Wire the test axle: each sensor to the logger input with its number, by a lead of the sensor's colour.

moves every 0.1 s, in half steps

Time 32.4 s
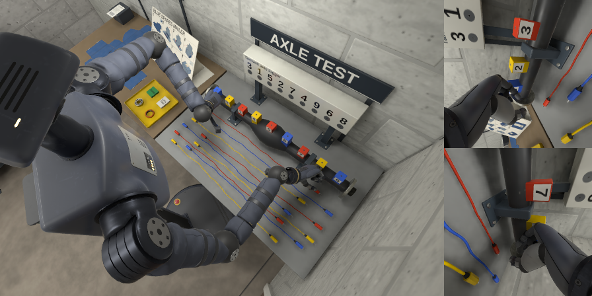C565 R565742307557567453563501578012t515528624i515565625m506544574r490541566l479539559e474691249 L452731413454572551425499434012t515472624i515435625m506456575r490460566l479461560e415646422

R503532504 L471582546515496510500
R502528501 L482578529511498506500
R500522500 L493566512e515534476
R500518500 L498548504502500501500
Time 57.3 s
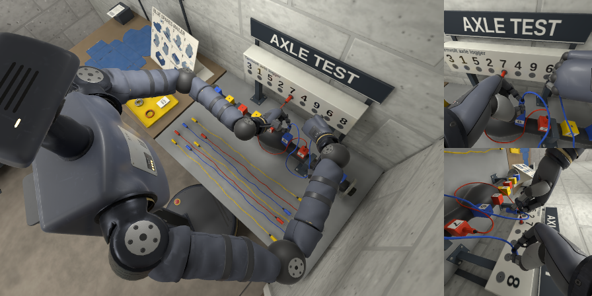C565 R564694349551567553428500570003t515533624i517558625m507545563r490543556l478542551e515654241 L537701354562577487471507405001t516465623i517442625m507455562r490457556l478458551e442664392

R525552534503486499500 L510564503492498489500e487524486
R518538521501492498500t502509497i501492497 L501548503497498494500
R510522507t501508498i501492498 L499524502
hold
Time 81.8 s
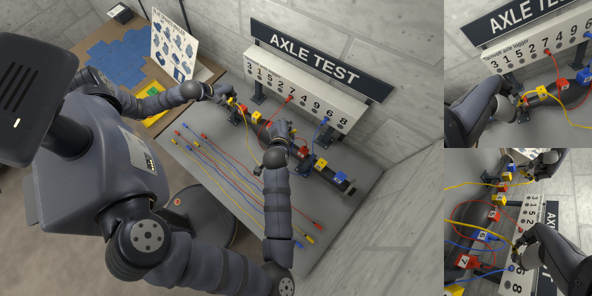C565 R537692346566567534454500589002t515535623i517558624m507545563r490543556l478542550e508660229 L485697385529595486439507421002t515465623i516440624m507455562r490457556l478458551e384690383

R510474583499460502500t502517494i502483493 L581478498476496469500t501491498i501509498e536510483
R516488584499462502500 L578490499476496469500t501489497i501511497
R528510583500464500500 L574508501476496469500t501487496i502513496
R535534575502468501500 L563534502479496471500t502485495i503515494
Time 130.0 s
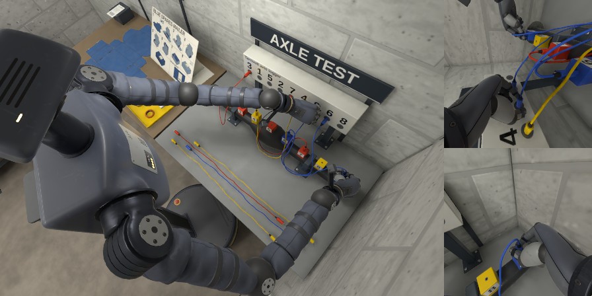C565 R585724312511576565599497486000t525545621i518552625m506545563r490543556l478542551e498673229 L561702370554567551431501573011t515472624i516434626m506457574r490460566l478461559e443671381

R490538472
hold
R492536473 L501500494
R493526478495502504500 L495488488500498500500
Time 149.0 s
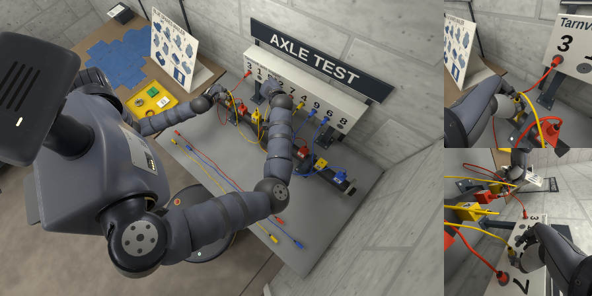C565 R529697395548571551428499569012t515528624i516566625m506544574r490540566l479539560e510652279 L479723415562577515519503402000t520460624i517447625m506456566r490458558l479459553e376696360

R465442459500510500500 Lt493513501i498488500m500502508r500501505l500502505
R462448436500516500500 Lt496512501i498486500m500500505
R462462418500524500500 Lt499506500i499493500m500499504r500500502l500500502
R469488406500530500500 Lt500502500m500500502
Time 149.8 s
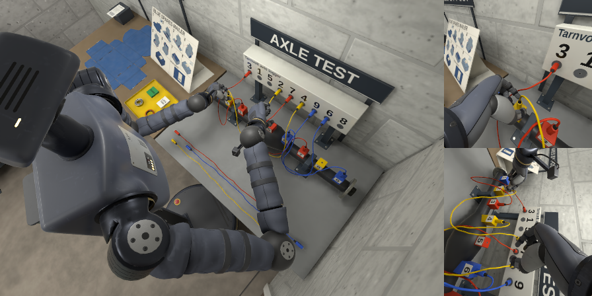C565 R518692358565570529460499592012t515528624i516566625m506544574r490540566l479539560e511661247 L476717414562577515518504402012t515472624i515434625m506456574r490459565l479461559e374695360

R483528400498536499500 L481422492503506511500e497494528
R485530401498536499500 L474426484508510520500e497494530
R485532401498536499500 L464444478509514530500e489492528
R488534400498534499500 L454472475510516532500e478488524
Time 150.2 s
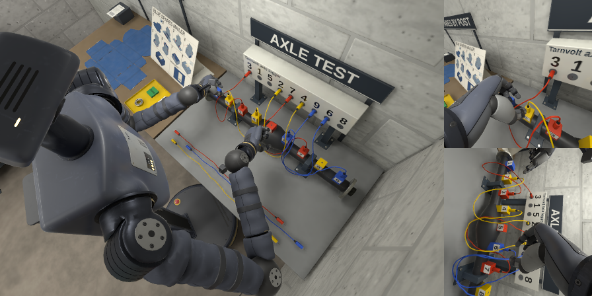C565 R515698336571570511484500599012t515528624i516566625m506544574r490540566l479539560e502669231 L469704410550586515509511401012t515472624i515434625m506456574r490460566l479461559e373694366

R491538402499534497500 L448494474510518532500e466486521
R496546405499536497500 L443512474509518534500e458484516
R501554410498536499500 L443518474509518534500e458482514
R509562416498536499500 L446520473512516533500e457482513
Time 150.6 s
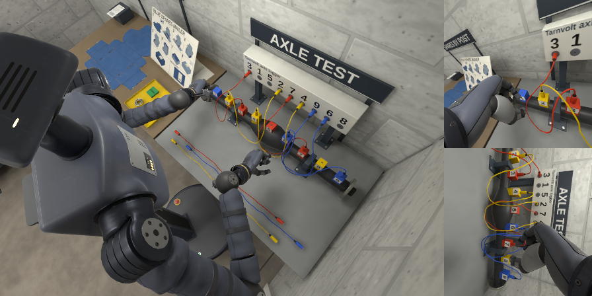C565 R515708315572569493510500600012t515528624i516566625m506544574r490540566l479539560e492673217 L456706404529594516493519402012t515472624i515434625m506456574r490460566l479461559e364691369

R516568420498536499500 L446522473512516533500
R521570423499534497500 L446522473510516532500
R520572424499534497500 L446524473509518534500
R517572425498534499500e470506479 L446526473509518534500
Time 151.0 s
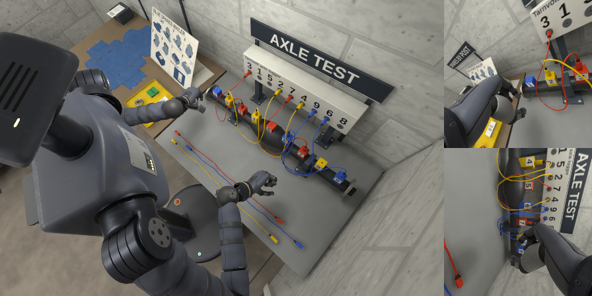C565 R519722298569568474535500594012t515528624i516566625m506544574r490540566l479539560e483675209 L444711399508597521475522406012t515472624i515434625m506456574r490460566l479461559e356687371

R517570425498534499500e474506484 L445530475509518534500
R519572426499534497500e473508488 L447534476512516533500
R520572429499534497500e474510493 L448538479512516533500
R517568439500528500500 L450540480510516532500
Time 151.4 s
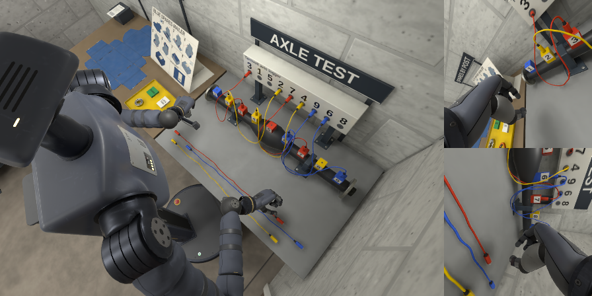C565 R522738282561567458557500582012t515528624i516566625m506544574r490540566l479539560e477676206 L432718394487595529458521412012t515472624i515434625m506456574r490460566l479461559e349682373

R512562452500520500500 L451542481509518534500
R505554473500512500500 L453544482511518535500e487488511
R503542490 L453546482512516533500
R501524498 L454548484510516532500
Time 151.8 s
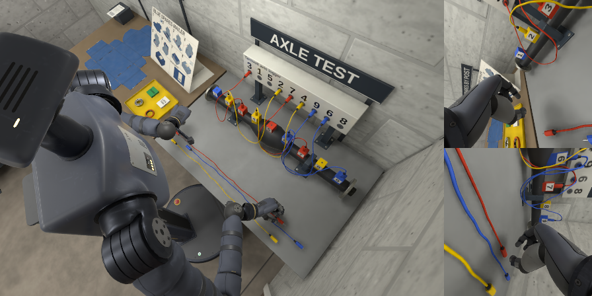C565 R524748276558567454563500578012t515528624i516566625m506544574r490540566l479539560e474679207 L421728391468586539443516419012t515472624i515434625m506456574r490460566l479461559e345679375

L454548484509516534500
L453550482509518534500
L453552482510516532500
L457556484509514530500
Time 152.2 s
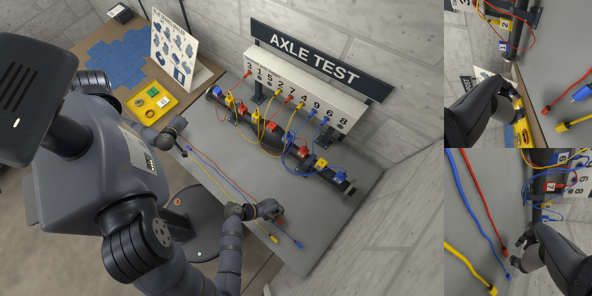C565 R524748276558567454562500578012t515528624i516566625m506544574r490540566l479539560e474679208 L411738387454574550431505428012t515472624i515434625m506456574r490460566l479461559e344678374

L464556487507512524500
L477552492505510516500
L489544494e511508497
L497526496
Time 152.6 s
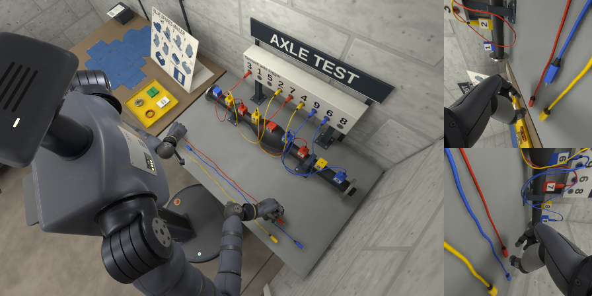C565 R524748276558567454562500578012t515528624i516566625m506544574r490540566l479539560e474679208 L406748386450567555427501432012t515472624i515434625m506456574r490460566l479461559e345680372

L500508500
L500500500499500502500
hold
L500500500500500500500
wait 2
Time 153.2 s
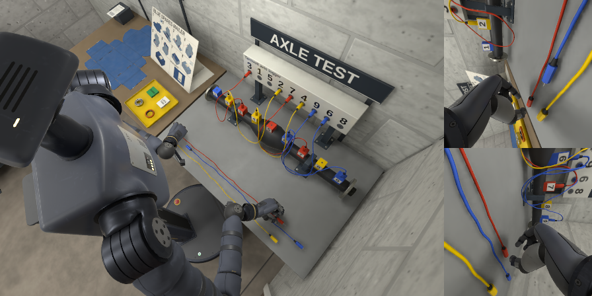C565 R524748276558567454562500578012t515528624i516566625m506544574r490540566l479539560e474679208 L406748386449567555427500432012t515472624i515434625m506456574r490460566l479461559e345680372

hold
R503500499
hold
hold
hold
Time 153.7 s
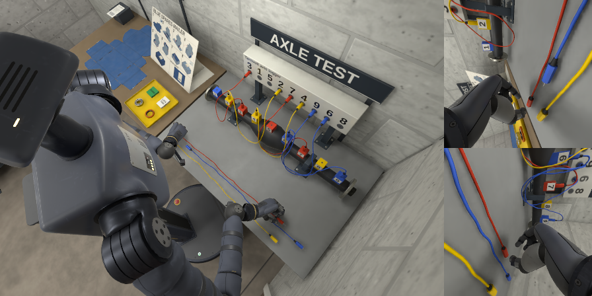C565 R524748276558567454562500578012t515528624i516566625m506544574r490540566l479539560e474679208 L406748386449567555427500432012t515472624i515434625m506456574r490460566l479461559e345680372

R500518496498502499500t500503501i500497501 L501516503t500496500i500504500
R502536492 L502534505500502500500
R500540496t500504500i500496500 L502538505i500504500
R501532498t500506498i501494498m500500499 L501532503t500495499i500504499
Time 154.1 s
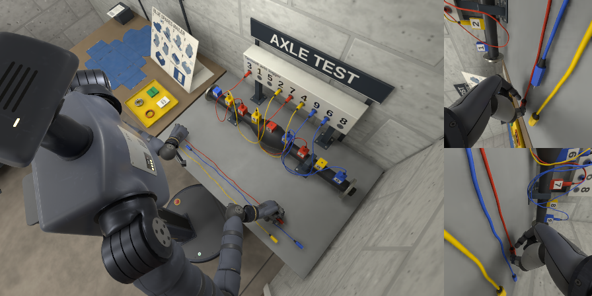C565 R524755275558567453563500578006t516531624i516562626m506544574r490540566l479539560e473681210 L406755387450567555426500433006t515468624i515438625m506456574r490460566l479461559e347682371

R500520500t500501500i500499500m500500499 L500518500t500499500i500501500
Rm501500500 Lt501494498i501506498m500500499
Rt501504499i501496499l500500499 Lt502487496i502513496m500500497r500500497l500500498
Rt502511496i502489496m500500497r500500497l500500498 Lt502482493i503519493
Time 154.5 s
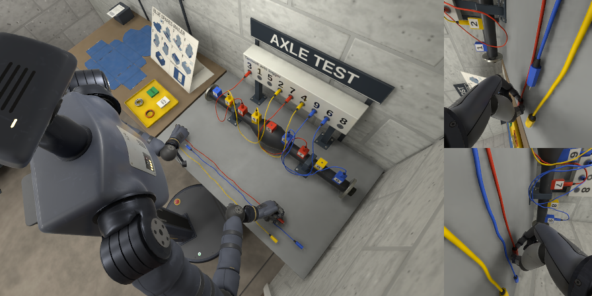C565 R525755275558566453563499578003t515533624i516560625m507544574r490540566l479539559e473681210 L406756387450567555426501433001t515464623i515439625m506456572r490460564l479460558e348682370

Rt502518494i503482493l501500497 Lt502485495m500500497r500500497l501500497
Rm499500497r500500497 Lm500500497r500500497
Rm500500497r500500497l501501497 Lm500500497r500500497l501500498
Rm500500497r500500497 Lt502485494m500500497r500500497l500500498
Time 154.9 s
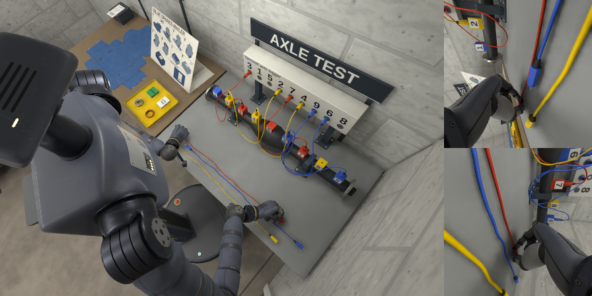C565 R525755275559566453563499578001t515536623i516559625m506544570r490540562l479539556e473681211 L406756387450567556426501433001t515463623i516440625m506456569r490460561l479460555e348682370

Rm500500497r500500497l500500498 Lm500500497r500500497l500500498
Rm500500497r500500497l500500498
R496504498 L499502497t502485495m500500497r500499498l500499498
R496488498m500500497r500501498l500501498 L499486497
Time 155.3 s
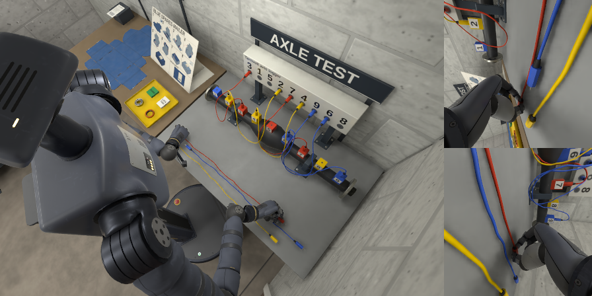C565 R525755275558566453563500578001t515536623i516559625m506544566r490540558l479540553e473681210 L406755387450567555426500433001t515463623i516440625m507456565r491460558l479460553e348682370

R496466498t502516494i503482493m500500497 L499464497
R499438506504502502500t502513496i503485495r499501498 L508440498499504502500t502487496i503515495m500499498r499499499l500499499
R498422517510506503500t501507498i501490497m500501498r499501499l500501499e517480482 L518426492498508504500t501493498i501509498
R497414535520510506500t501505499i501492498 L539420487496516507500t502494498i501506498r500499499l500499499e507496524
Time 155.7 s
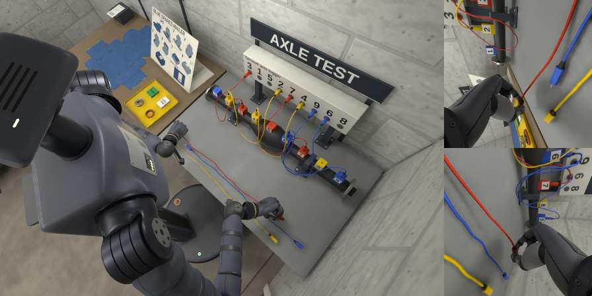C565 R524742278556570455565497576002t515534624i516559625m507545563r490541557l478541552e474678207 L409742386451567556423498436002t514465624i516441625m507455563r490459557l478459552e345680373

R498416551527514510500t501506498r500502499l500501499 L560424480494526511500t502491497i501508497r500499499
R496426559530516512500t501507498i501493498 L576432477495532513500t502489496i502511496r500498499
R495436561530516512500 L578440474494532515500t501491497i501508497
R494442558533516511500 L578444474492534514500t501494498i501506498
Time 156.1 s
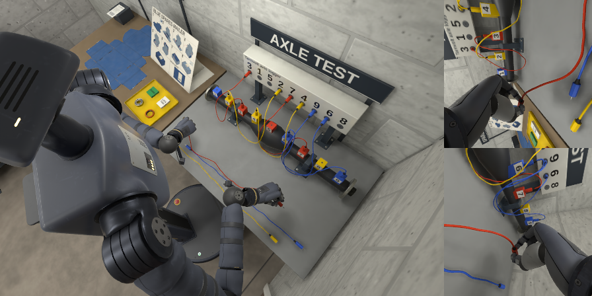C565 R522727291545583466574487566003t515534624i516559625m507545563r490543556l478542551e476679210 L425728381458565564412487455002t515465623i516441625m507455563r490457556l478458551e352683376

R494444558533516511500 L576446473492534514500
R494444558533516511500 L578446474494534515500
R496444559531516510500e505518541 L578446474494534515500
R496446559530516512500 L577446475492534514500e568526491
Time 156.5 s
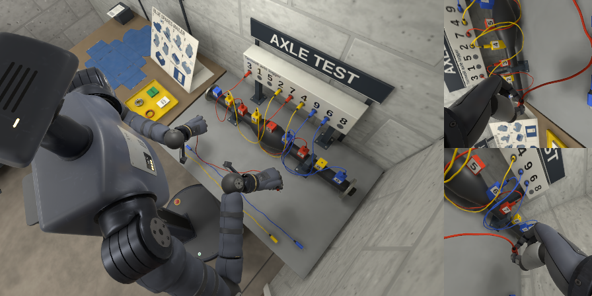C565 R521716304535592483582479553003t515534624i516559625m507545563r490543556l478542551e476684217 L442716375468564570405476479002t515465623i516440625m507455563r490457556l478458551e365689377

R496448559532516513500 L577446475493534512500t501492498i501508498e568526480
R496450562533516511500 L579446476493534512500e576524484
R497454564533516511500 L580446482494536511500t501490497i501510497
R500460568533516511500 L583446492493536505500t502488496i502512496
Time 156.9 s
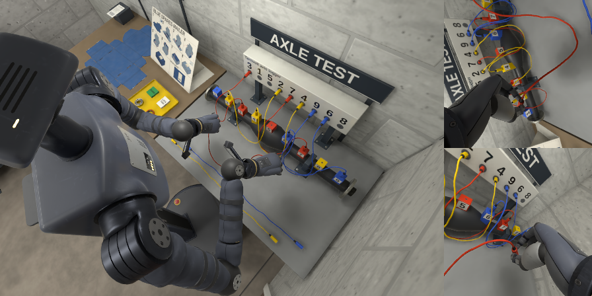C565 R520706318525597502590476537003t515534624i516559625m507545563r490543556l478542551e475688229 L460705371481566573406468505002t515465624i516441625m507455563r490457556l478458551e381693374

R501466571531516510500 L583450506494536499500t502486496i502513495
R504470573531516510500 L581458523495536493500t502485495i502515494
R505474575533516511500 L577462534493534487500t502483494i503517493
R505478575533516511500e492508566 L573466541493532483500
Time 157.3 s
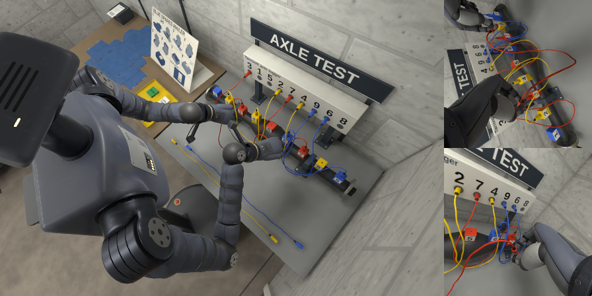C565 R520700334519596522595477520003t515534624i516559625m507545563r490543556l478542551e473692244 L478696376504569572408474530001t515465624i516441625m507455563r490457556l478458551e393691381

R505480575532516513500e506500557 L569470544492532480500
R506480574533516511500e524490549 L570472547493532478500
R506480574533516511500e534484543 L570472547495532479500
R506482574533514511500e534482543 L571478549494532481500
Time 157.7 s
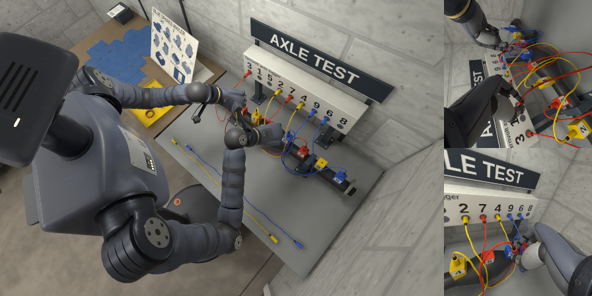C565 R521695351515589542598482503003t515534624i516559625m507545563r490543556l478542551e477690255 L494690385530569565415488552001t515465624i516441625m507455563r490457556l478458551e394686392

R506488574533514511500e517486545 L574486553494532481500
R505506571532516513500e492496545 L575508556493530483500
R506526565530516512500 L571530558494526486500
R508550545525512509500t501509497i501492497 L557548555496520491500
